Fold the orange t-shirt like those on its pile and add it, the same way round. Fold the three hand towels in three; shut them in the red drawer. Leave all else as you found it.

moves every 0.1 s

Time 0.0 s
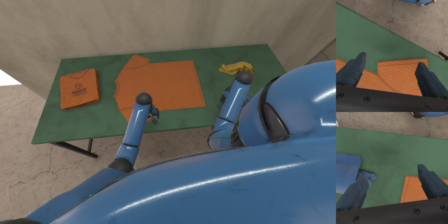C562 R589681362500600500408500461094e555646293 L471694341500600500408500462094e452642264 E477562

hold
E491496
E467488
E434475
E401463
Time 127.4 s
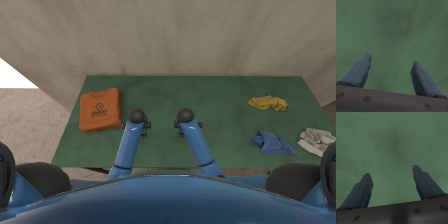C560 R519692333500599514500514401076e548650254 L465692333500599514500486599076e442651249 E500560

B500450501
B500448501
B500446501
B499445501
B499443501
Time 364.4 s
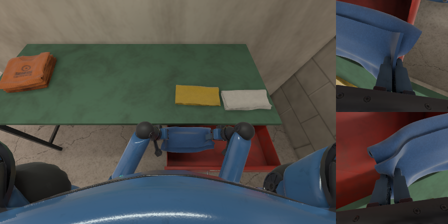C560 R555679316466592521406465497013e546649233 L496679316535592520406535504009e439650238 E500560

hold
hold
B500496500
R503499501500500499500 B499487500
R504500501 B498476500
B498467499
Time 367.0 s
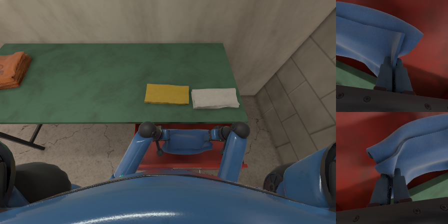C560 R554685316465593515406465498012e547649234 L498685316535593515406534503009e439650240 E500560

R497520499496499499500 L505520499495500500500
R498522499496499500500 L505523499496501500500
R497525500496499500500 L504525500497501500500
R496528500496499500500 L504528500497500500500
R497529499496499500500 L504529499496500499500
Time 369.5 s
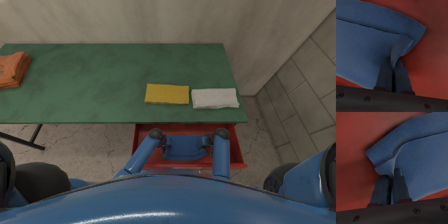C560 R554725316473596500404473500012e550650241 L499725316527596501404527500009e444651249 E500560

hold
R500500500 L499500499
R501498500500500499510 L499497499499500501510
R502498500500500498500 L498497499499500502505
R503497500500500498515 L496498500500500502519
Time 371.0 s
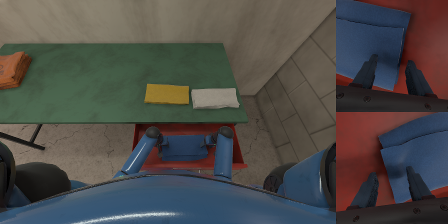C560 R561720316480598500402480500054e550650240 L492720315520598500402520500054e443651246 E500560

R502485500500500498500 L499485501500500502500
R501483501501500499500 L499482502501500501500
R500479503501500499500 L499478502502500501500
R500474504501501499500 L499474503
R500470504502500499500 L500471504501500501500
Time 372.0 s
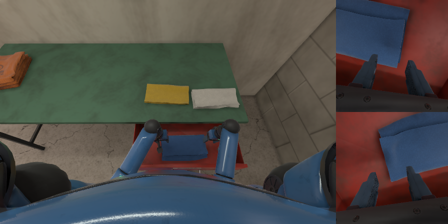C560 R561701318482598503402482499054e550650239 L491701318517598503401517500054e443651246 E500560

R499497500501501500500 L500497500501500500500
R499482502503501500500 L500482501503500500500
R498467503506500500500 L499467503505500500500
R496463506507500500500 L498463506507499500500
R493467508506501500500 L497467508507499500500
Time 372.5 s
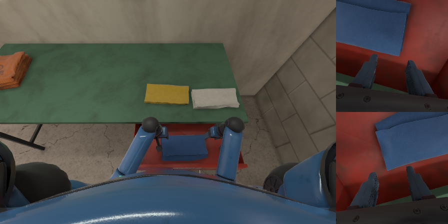C560 R560690319483598511402483499054e549650238 L491689320517598511402517501054e442651246 E500560

R492472511506501500500 L496472510506499500500
R491476514506500501500 L495476514506500500500
R488480519504500501500 L493480520
R484484524501501500500 L491484525
R480486532 L488487533
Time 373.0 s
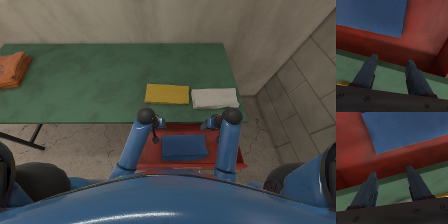C560 R554677329483597519402483499054e552651245 L487677329518597518402518502054e445651252 E500560

R477488538499501500500 L485489540499501501500
R477491540 L484491542
R478494539499500501500 L485494541499501500500
R480497537498500501500 L486497539498501500500
R482499536497501500500 L487498538497501500500
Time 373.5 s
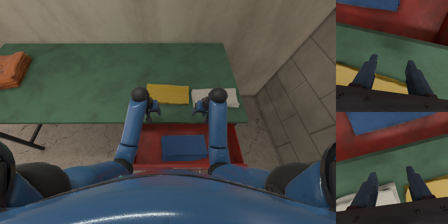C560 R541673351483597515402483501054e552649267 L479673353518597515402517504054e450648271 E500560

R483500535497501500500 L488499537497501500500
R483500535497501501500 L488500537497501501500
R484500535497500501500 L488501537497501501500
R484501535497500500500 L489501537497501500500
R485502535496501500500 L489502537497501500500
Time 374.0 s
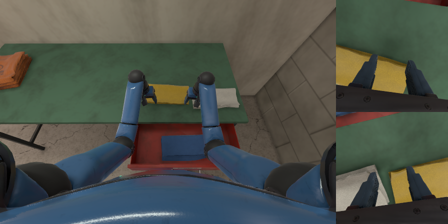C560 R532674371483598509402482503054e549642288 L473673373518598507402517505054e451640291 E500560

R486503535496501500500 L489503537497501500500
R486504536497500500500 L489504537496501500500
R487505536497501500500 L489506538497501501500
R488507536497501500500 L490507538497501501500
R489508533497500500500 L491507535497501500500
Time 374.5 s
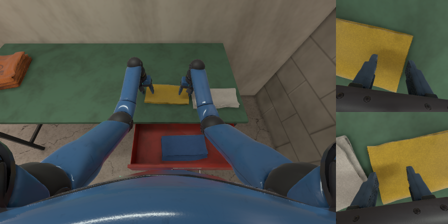C560 R525677391483599501402483506054e545628309 L467677394517598499402517506054e450625312 E500560

R493505520 L494504522
R498501507
hold
R501498498
hold
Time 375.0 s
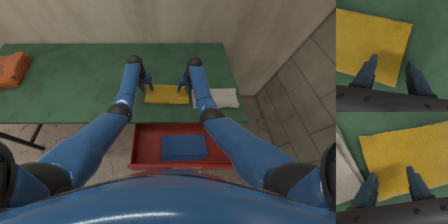C560 R524678394483599501402483506054e544622315 L466677398517598499402517506054e450619319 E500560

hold
L500504501
L501507502
L501508501500501500500
L501507501
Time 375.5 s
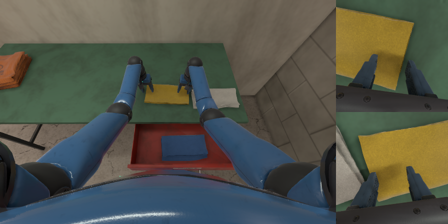C560 R524678394483599501402483506054e544622314 L466681398517598499402517507054e450618319 E500560

L501507502
L501508502
L500508501
L500508501
L500506501
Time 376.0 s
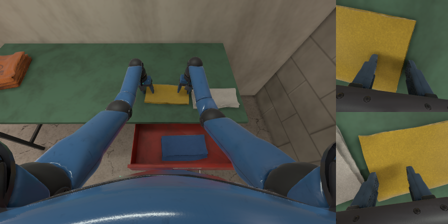C560 R524678394483599501402483506054e544622314 L467685399517598499402517507054e450616321 E500560

L500505500
L500505500
L500505500
L500504500
L500504500
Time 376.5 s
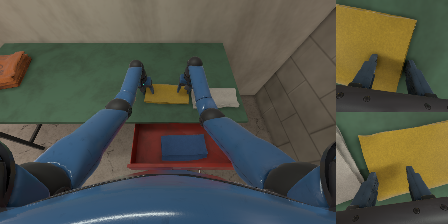C560 R524678394483599501402483506054e544622314 L467688399517598499402517507054e450615322 E500560

L500503499
hold
hold
L502501500500500499494
L503501500500500499489
L504501500500500498500
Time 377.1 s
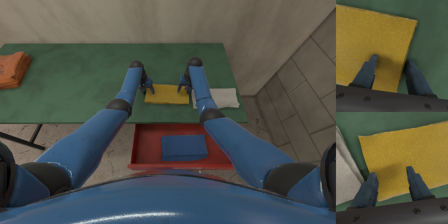C560 R524678394483599501402483506054e544622315 L467688399518598499402518507048e450615322 E500560

L504500500500500498490
L503500499500500498500
L503500499500500498490
L503500500499500498490
L503500500499500499496
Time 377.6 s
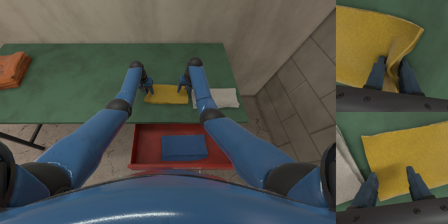C560 R524678394483599501402483506054e544622315 L469688399522597498403522507028e450614322 E500560

L503500500500500499500
L503500500500500498492
L503500499500500498500
L503500499500500498500
hold
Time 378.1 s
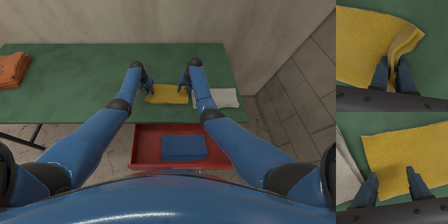C560 R524678394483599501402483506054e544622314 L471688399526597498404526506019e450614322 E500560

hold
L501501500500500500491
hold
hold
L500501500500500501492
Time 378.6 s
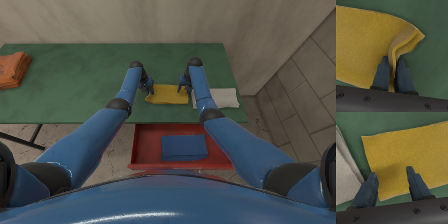C560 R524678394483599501402483506054e544622315 L471688399526597498404526506016e450614322 E500560

L500501500500500501492
L500501500500500500493
L499501499500500500493
L499502499500500500493
hold
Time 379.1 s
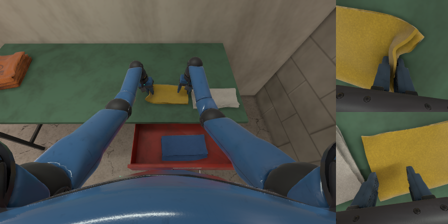C560 R524678394483599501402483506054e544622315 L471687399526596498404526507014e450615322 E500560

hold
hold
L500499500
L499497500
L498498500
L496499500
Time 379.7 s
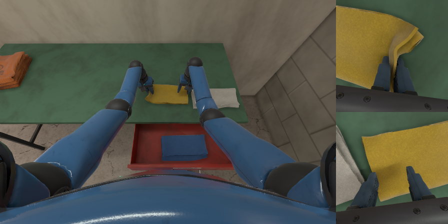C560 R524678394483599501402483506054e544622314 L471686399526597498404526507013e450615322 E500560

L493499500
L491500500
L488500500
L487500501
L491500500
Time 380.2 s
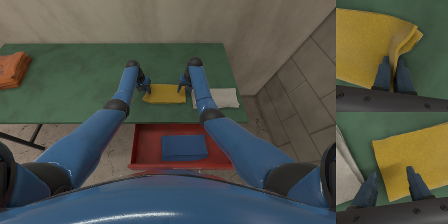C560 R524678394483599501402483506054e544622314 L466686399526597498404526507013e447615322 E500560

L497500500
hold
hold
hold
R499503502500501500500
R498507505
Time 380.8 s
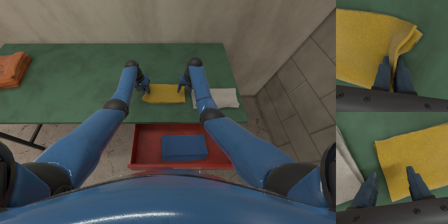C560 R524678395483598501402483506054e544622315 L465686399526597498404526507013e447615322 E500560

R498508507
R499508506
R499508506
R498508506
R498507507500500501500
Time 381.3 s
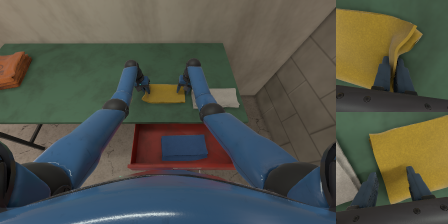C560 R523683398483598501402483507054e543617319 L465686399526597498404526507013e447615322 E500560

R498507506
R499507504
R500506501
R500504500
R500505500
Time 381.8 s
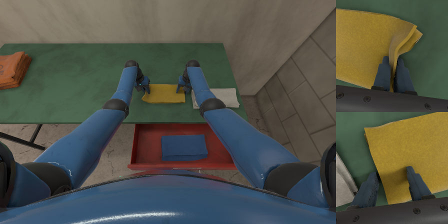C560 R523687400482598501402482507054e543614321 L465686399526597498404526507013e447615322 E500560

R500505500
R500504500
R500503500
hold
hold
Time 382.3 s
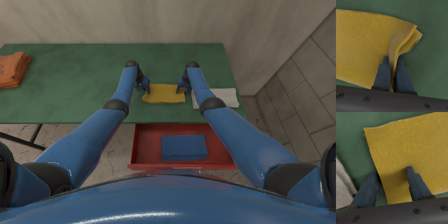C560 R523688400482598501402482507054e543613322 L465686400526597498404526507013e447615322 E500560

R498502500500500501494
R497502500500500501489
R496502500500500502500
R495502500500500502482
R496501500500500502500
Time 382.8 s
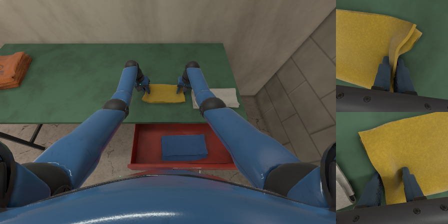C560 R521688400480598501402480507037e543613322 L465686400526597498404526507013e447615322 E500560

R498500500500500502490
R498501499500500502500
R498501499500500502496
R497501500
R497501500500500501491
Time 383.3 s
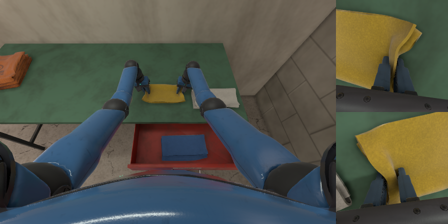C560 R520688400476597502403476507025e543613322 L465686399526597498404526507013e447615322 E500560

R497500500500500502500
R498501500
hold
R499501499500500500500
R499501499500500500490
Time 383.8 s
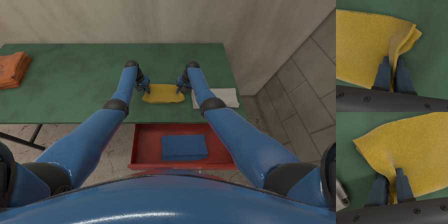C560 R518688400474597502404474507019e543613322 L465686399526597498404526507013e447615322 E500560

hold
R500502500500500500492
R501502500500500500492
R501501499500500499492
R500502499
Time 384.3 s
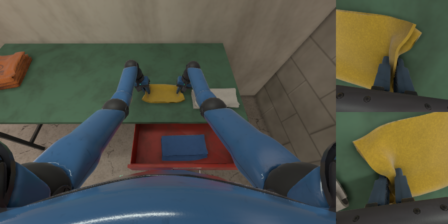C560 R518687400474596502404474507016e543614322 L465686400526597498404526507013e447615322 E500560

hold
hold
hold
hold
R500493499501498501500 L500493500501499500500
R500485499502497502500 L500486499502497499500
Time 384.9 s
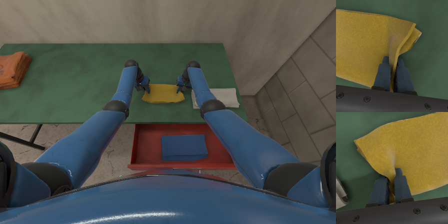C560 R518685400473596503404473505015e544615320 L465684399526596500404526506013e447616321 E500560

R501482498502498502500 L499483498502497498500
R501481497502498502500 L499483497502497497500
R501483496502497502500 L500484497502497497500
R501484496502497502500 L500486497502497498500
R501486496502498502500 L499487496502497498500
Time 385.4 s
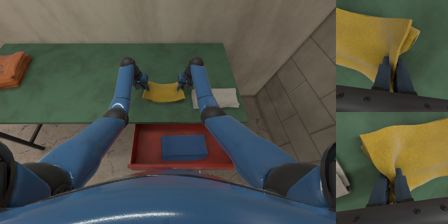C560 R519676399469595506405469500015e545621316 L465676398531595505405530502013e446622315 E500560

R501487495502498502500 L499488495502497498500
R503488491503499502500 L501489491503497498500
R505489486504500501500 L503489487504498499500
R507490479504500501500 L506490480504499499500
R509490474504501501500 L508490475504500499500
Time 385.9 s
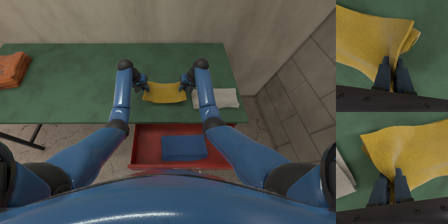C560 R521670391466593512406466497015e547629307 L467670390533593513406533501013e446631306 E500560

R511492470504501501500 L510492471505500499500
R512494470504501500500 L510493470504499500500
R508496480 L507496480502499500500
hold
hold
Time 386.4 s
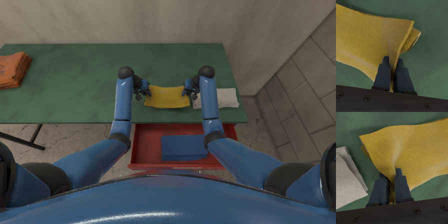C560 R524667381466592517406466497015e549638296 L470667381534593517406534502013e447639295 E500560

hold
L499500501500500500500
hold
hold
hold
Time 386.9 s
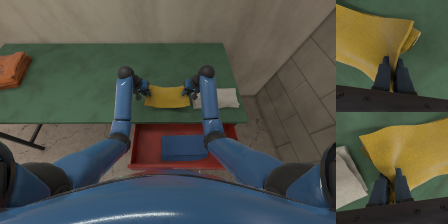C560 R524668381466593517406466497015e549638296 L470668381534592517406534503013e447639295 E500560

hold
R502501498500500500500 L501500499
R510501485501500500500 L509500486501500500500
R519500471502500500500 L518501471502500500500
R523500463503500500500 L523500464502499500500
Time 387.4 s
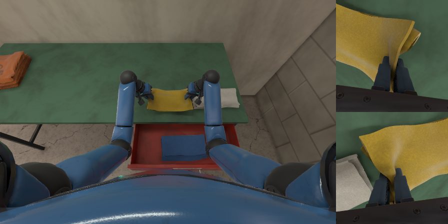C560 R530668372466592519406466496015e551641288 L475668372534592519406534503013e448642288 E500560

R523500462 L522500463502499500500
R521501464502501500500 L520501464502500500500
R519503466 L519502466502500500500
R517503466501500500500 L518503466502500500500
R517502465502500500500 L517503465502499500500
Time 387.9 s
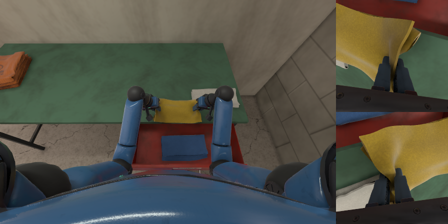C560 R540669353465591523406465496015e554648269 L486669353534591523406534504013e449648270 E500560

R517502463 L516502464
R516503462501500499500 L516503462501500500500
R515504461501500499500 L515504460501500500500
R515505461 L514505460501500500500
R513505463501500500500 L513505462501500500500
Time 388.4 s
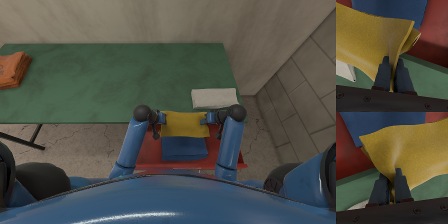C560 R548671332466590525406466495015e552651249 L494671332534591525406533505013e446651252 E500560

R511506466 L512506465501499500500
R509507471501501500500 L509507471501499500500
R506508477 L508509477
R503511484497499499500 L507512484498501500500
R501515488494499499500 L506516488495501500500
